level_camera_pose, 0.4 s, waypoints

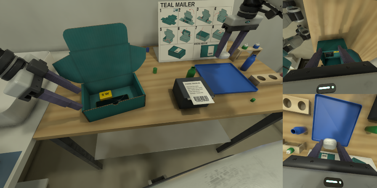R 417 310 543, 1 100 1, -99 1 -14, 59. L -228 320 263, 47 86 18, -37 1 93, 70. Base. Head -17 49. Camera 402, 0 75 66, 100 0 0
R604578386501600501401501486059 L443580316547586518463501593070 B500500500 E500500

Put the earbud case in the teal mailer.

R593566381504600502423504436049 L443581316546587518463500593070
